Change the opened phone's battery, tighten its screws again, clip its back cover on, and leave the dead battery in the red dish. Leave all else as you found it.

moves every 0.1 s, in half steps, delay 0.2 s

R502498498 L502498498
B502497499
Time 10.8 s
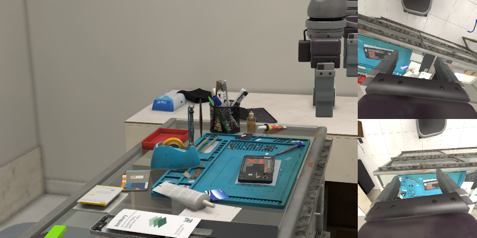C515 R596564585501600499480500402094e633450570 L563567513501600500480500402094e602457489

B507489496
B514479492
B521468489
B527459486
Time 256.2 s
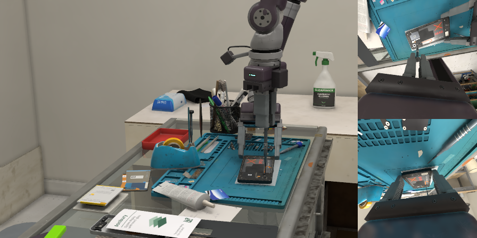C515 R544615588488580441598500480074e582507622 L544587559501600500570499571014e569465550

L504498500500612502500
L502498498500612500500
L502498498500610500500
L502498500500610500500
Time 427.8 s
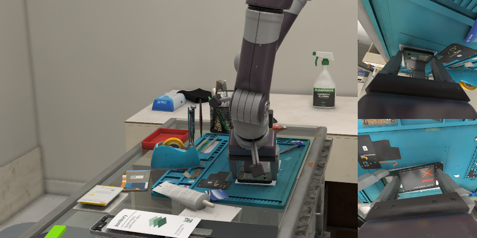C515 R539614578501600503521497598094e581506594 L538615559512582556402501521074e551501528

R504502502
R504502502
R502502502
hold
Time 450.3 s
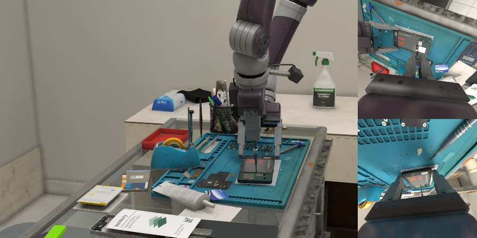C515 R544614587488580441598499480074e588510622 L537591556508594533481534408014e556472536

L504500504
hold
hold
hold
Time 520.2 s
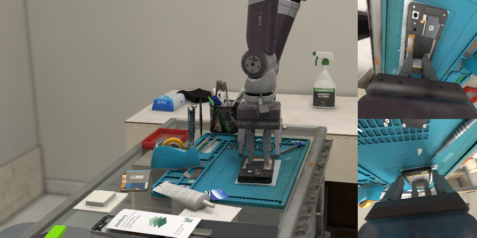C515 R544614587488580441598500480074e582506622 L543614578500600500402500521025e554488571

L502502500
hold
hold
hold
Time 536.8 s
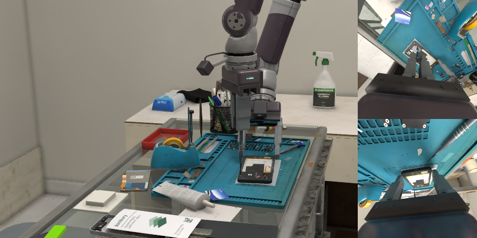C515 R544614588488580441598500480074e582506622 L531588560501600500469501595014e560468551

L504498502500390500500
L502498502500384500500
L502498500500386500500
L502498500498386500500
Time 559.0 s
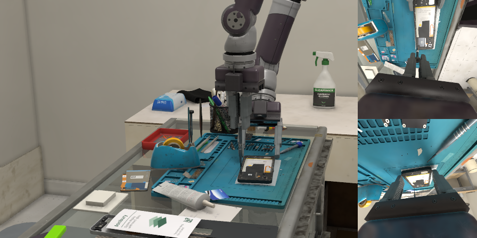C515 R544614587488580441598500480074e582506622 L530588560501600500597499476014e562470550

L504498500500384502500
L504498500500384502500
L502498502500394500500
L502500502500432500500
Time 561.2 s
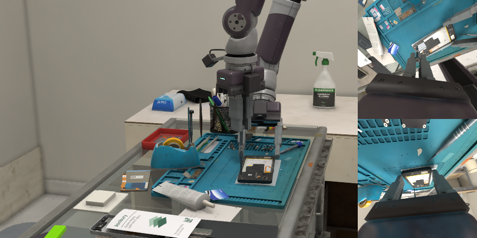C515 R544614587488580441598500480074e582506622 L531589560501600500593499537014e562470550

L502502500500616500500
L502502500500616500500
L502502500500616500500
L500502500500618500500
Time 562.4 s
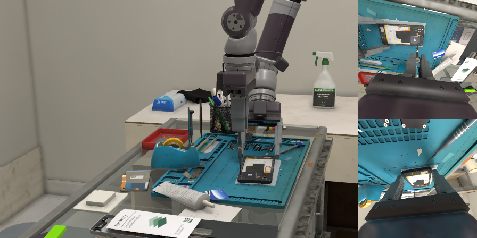C515 R544614587488580441598500480074e582506622 L530589560500600500448500415014e562470550

L504502500498616500500
L504502500498616500500
L502502500500616500500
L502502500500618498500
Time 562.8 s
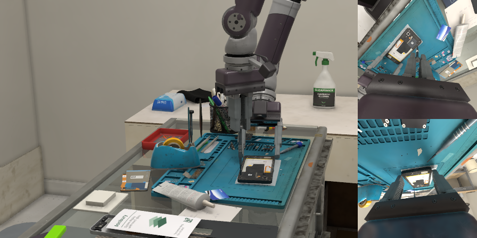C515 R544614587488580441598500480074e582506622 L530589560500600500402500481014e562470550

L502502500500616500500
L504502500500616500500
L504502500500616500500
L502500500500610500500
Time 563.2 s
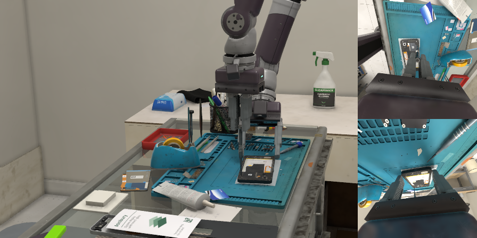C515 R544614587488580441598500480074e582506622 L531589560501600500420501561014e562470550

L502496500500570500500
L502492500502518500500
L502492500502458502500
L502496500500412502500
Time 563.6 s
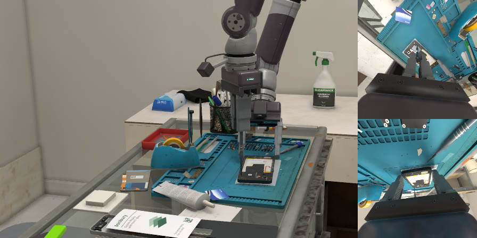C515 R544614587488580441598500480074e582506622 L531589560501600499470501595014e562470550

L502498500498390500500
L500498500500386500500
L500498500500386500500
L502500500500386500500
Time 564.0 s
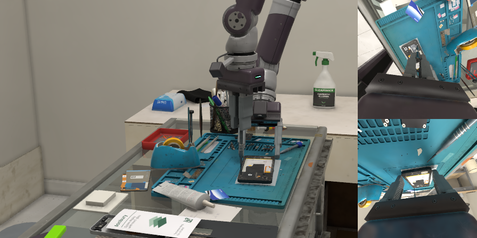C515 R544614587488580441598500480074e582506622 L531588560501600500420501560014e562470550

L502498502500386500500
L502498502500384500500
L502498500500386500500
L502498500500384500500
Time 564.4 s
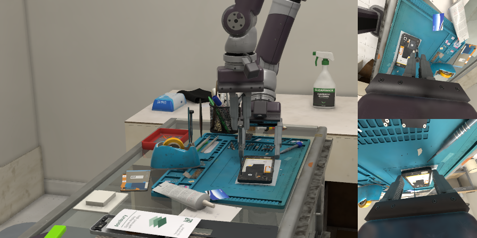C515 R544614587488580441598500480074e582506622 L530588560500600500402500482014e562470550

L502498500500384500500
L502498500500386500500
L502498500500386500500
L502498500500386500500
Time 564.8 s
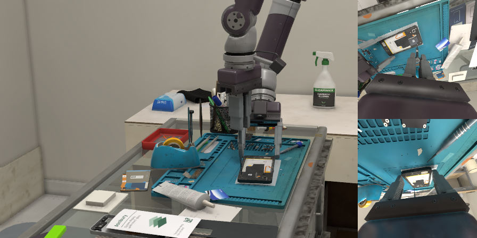C515 R544614587488580441598500480074e582506622 L530588560501600500457500410014e562470550

L502498500500384500500
L502500500500384500500
L502500500500384500500
L504498500500386502500
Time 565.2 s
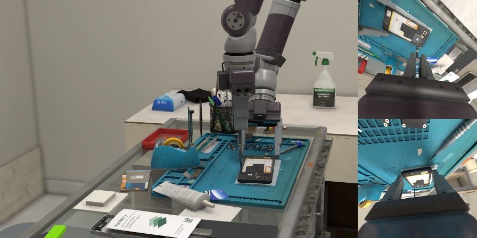C515 R544614587488580441598500480074e582506622 L530588560501600500538500407014e562470550

L504498500500386502500
L504498500500384500500
L502498500500384500500
L502498500500386500500
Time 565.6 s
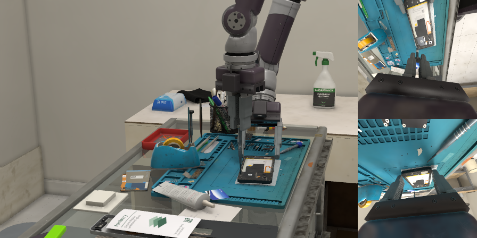C515 R544614587488580441598500480074e582506622 L531588560500600500590500456014e562470550

L502498500500386500500
L504498500500386500500
L504498500498384502500
L504498502498392500500
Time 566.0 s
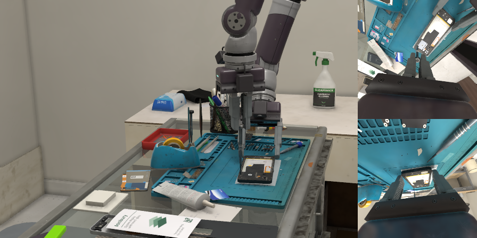C515 R544614587488580441598500480074e582506622 L531588560501600500593499537014e562470550

L502498502500430500500
L502500500
L502500500
L502500500500500500500
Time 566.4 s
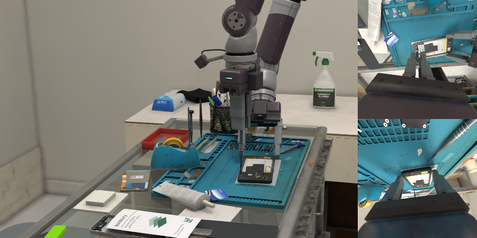C515 R544614587488580441598500480074e582506622 L531588560501600500554500584014e562470550

hold
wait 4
L504498502
hold
hold
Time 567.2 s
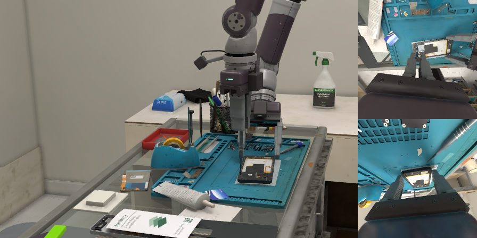C515 R544614587488580441598500480074e582506622 L531588560501600500554500584014e562470550

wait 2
L504500500
hold
L504502502
hold
L502500500
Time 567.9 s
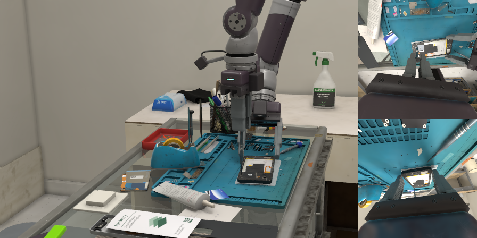C515 R544614587488580441598500480074e582506622 L531589560501600500554500584014e562470550

L502500500500498500500
hold
hold
L502498500
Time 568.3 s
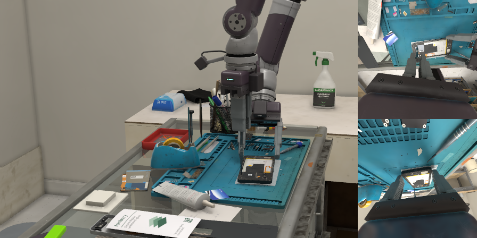C515 R544614587488580441598500480074e582506622 L531589560501600500553500585014e562470550

L502494500
hold
L500496500
L500500498
hold
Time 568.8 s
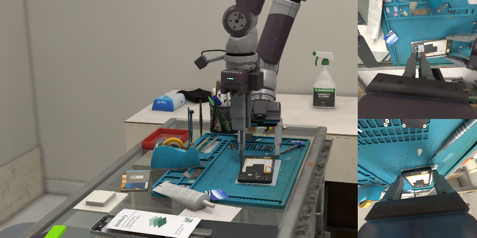C515 R544614587488580441598500480074e582506622 L531588560501600500553500585014e562470550

L502502500
hold
hold
hold
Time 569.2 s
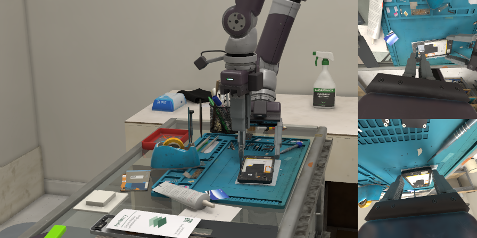C515 R544614587488580441598500480074e582506622 L531589560501600500553500585014e562470550

L502502500
L502504500500506500500
L504504500500536500500
L504504500500568500500
L502504500500586500500
L500504500500586500500
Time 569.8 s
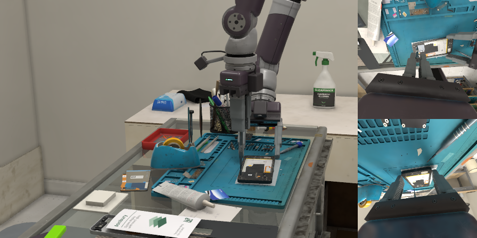C515 R544614587488580441598500480074e582506622 L531589560500600500566500575014e562470550

L500504500500566500500
L502504500500542500500
L502502500500532500500
L502502498500530500500
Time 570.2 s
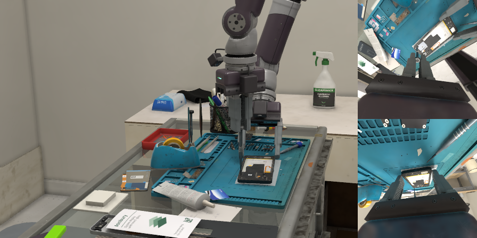C515 R544614587488580441598500480074e582506622 L530589560500600500595500531014e562470550

L502502500500530500500
L502502500500530500500
L502502500500538500500
L502502500500544500500
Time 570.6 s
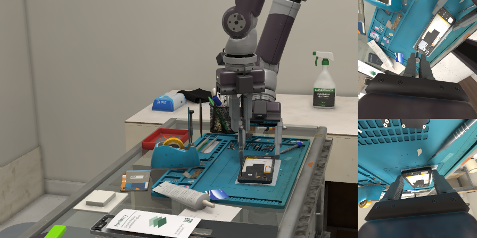C515 R544614588488580441598500480074e582506622 L531589560500600500600500510014e562470550

L502502500500536500500
L502502500500526500500
L500502500500520500500
L500502500500518500500
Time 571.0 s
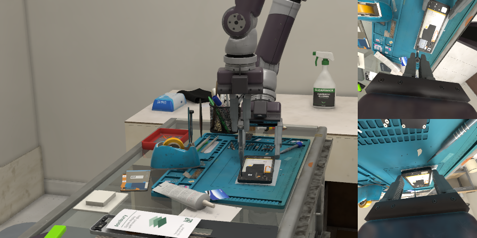C515 R544614587488580441598500480074e582506622 L531589560500600500599499483014e562470550

L502502500500516500500
L502502500500516500500
L502502500500516500500
L502502500500516500500
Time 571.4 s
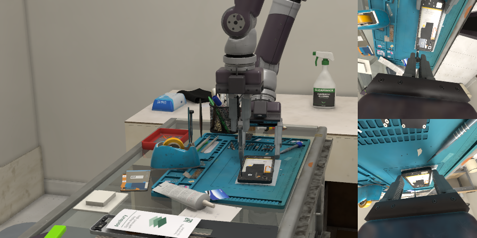C515 R544614588488580441598500480074e582506622 L530589560501600500595499470014e562470550

L502502500500518500500
L502502500500518500500
L500502500500516500500
L500502500500518500500
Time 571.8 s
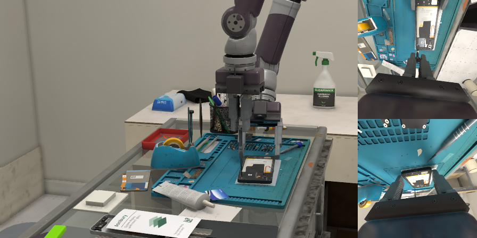C515 R544614587488580441598500480074e582506622 L531589560501600500591499458014e562470550

L502502500500532502500
L502502500500544502500
L500502500500550500500
L500502500500550500500
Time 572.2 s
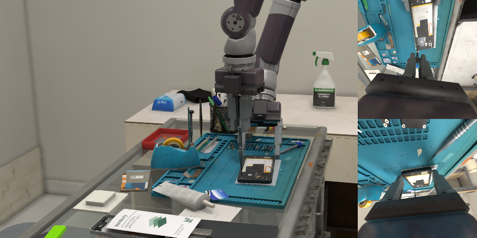C515 R544614588488580441598500480074e582506622 L531589560501600500581499442014e562470550

L500502500500538500500
L502502500500526500500
L502502500500518500500
L502502500502518500500
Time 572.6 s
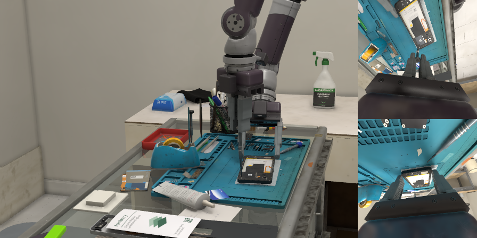C515 R544614587488580441598500480074e582506622 L530589560501600499560499420014e561471550

L502502500502518500500
L502502500500520500500
L502502500500530502500
L500502500500540502500
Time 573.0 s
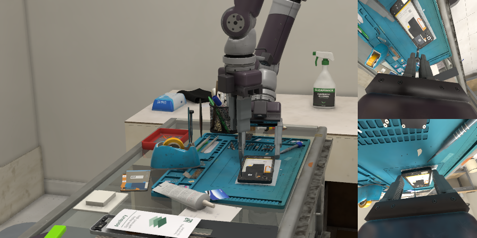C515 R544614587488580441598500480074e582506622 L530589560501600500548500412014e561471550

L500502500500536500500
L502502502500526500500
L502502502500518500500
L502502500500518500500
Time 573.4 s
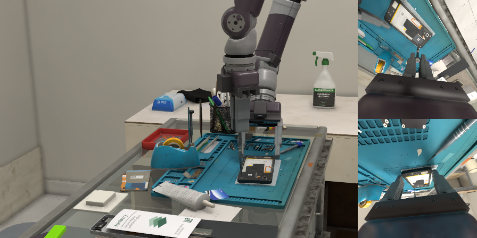C515 R544614587488580441598500480074e582506622 L530589560501600500526499403014e561471550

L502502500500518500500
L502502500500520500500
L502502500500530500500
L500502500502542500500
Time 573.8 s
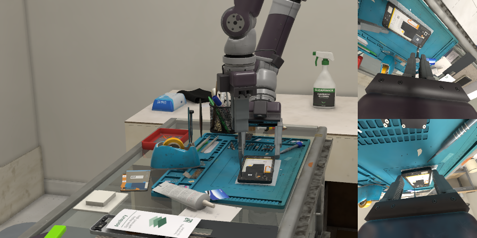C515 R544614587488580441598500480074e582506622 L530589560501600499512499401014e561471550

L502502502502550500500
L502502502500550500500
L502502502500540500500
L502502500500526500500
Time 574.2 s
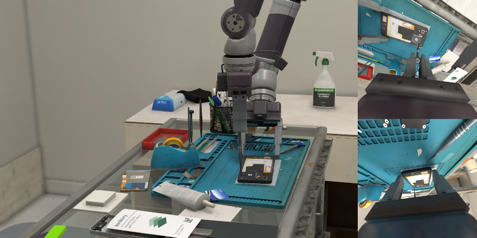C515 R544614587488580441598500480074e582506622 L530589560501600500482500402014e561471550

L502502500500518500500
L502500500500516500500
L502502500500518500500
L502502500500520500500
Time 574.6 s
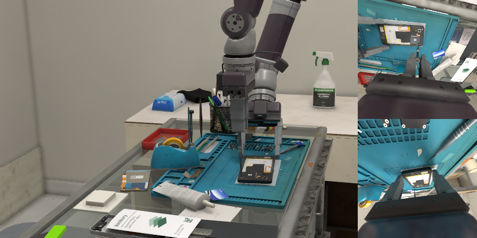C515 R544614587488580441598500480074e582506622 L530589560501600500463500407014e561471550

L502500500500530500500
L502500500500542500500
L502500500500550502500
L502500500500550502500
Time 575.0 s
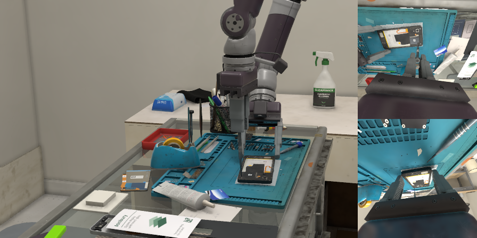C515 R544614587488580441598500480074e582506622 L530589560501600500446500416014e561471550

L502502502500538500500
L502502502500526500500
L502500500500520500500
L502500500500518500500
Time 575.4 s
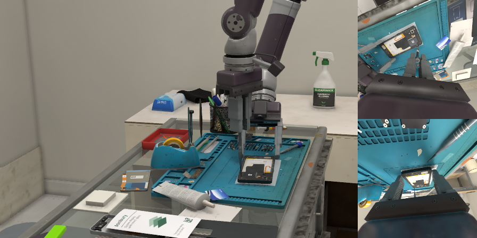C515 R544614587488580441598500480074e582506622 L530589560501600499423500436014e561471550

L502500500500516500500
L502500500500518500500
L502500500500530500500
L500502502500544500500
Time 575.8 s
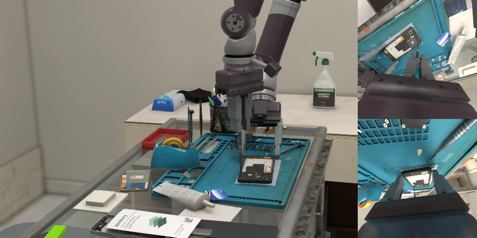C515 R544614588488580441598500480074e582506622 L530589560501600500415501447014e561471550

L500500502500550500500
L502500500500552500500
L502500500502552502500
L502500500502550502500
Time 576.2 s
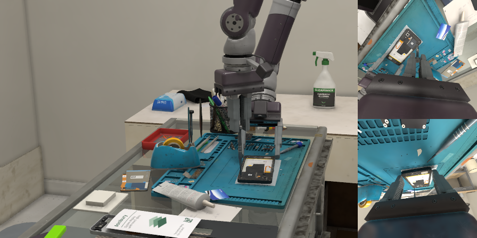C515 R544614587488580441598500480074e582506622 L530589560501600499403501476014e561471550

L502500500500532500500
hold
hold
L502494500
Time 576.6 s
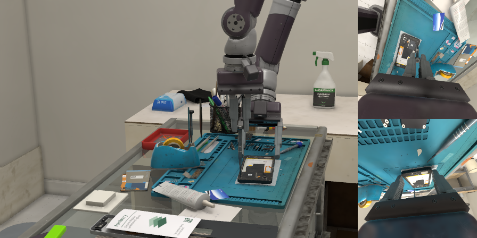C515 R544614587488580441598500480074e582506622 L530589560501600500400501504014e561471550

L502488500500492502500
L502490500500458502500
L502494500500418500500
L502498500500400500500
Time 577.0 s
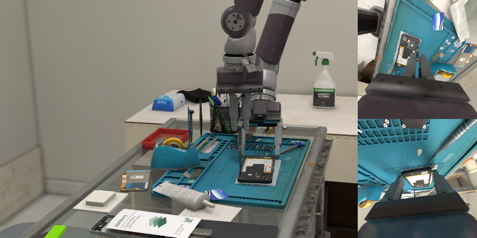C515 R544614587488580441598500480074e582506622 L530588560500600500400500499014e562470550

L500498500500396500500
L502498500500396500500
L502498500500396500500
L502498500500396500500
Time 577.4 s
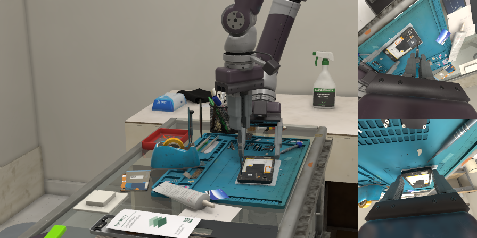C515 R544614587488580441598500480074e582506622 L530588560501600500425500434014e562470550

L502498500500396500500
L502498498500394500500
L504498498500396500500
L504498500500396500500
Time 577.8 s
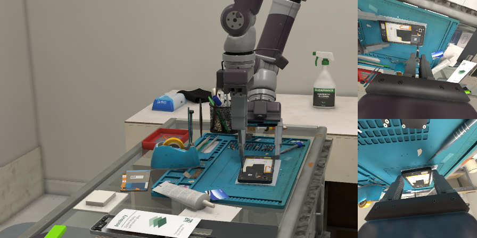C515 R544614587488580441598500480074e582506622 L530588560501600500492500400014e562470550

L504498500500396500500
L502500500500394502500
L502500500500396502500
L504498500500396500500
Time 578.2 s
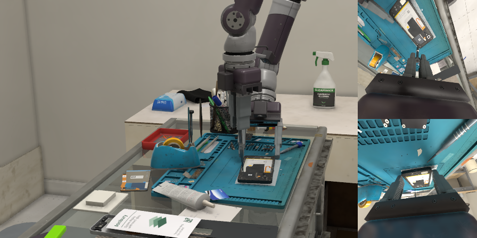C515 R544614587488580441598500480074e582506622 L530588560501600500562499422014e562470550

L504498500500396500500
L504498502500396500500
L504498502500396500500
L502498500500396502500
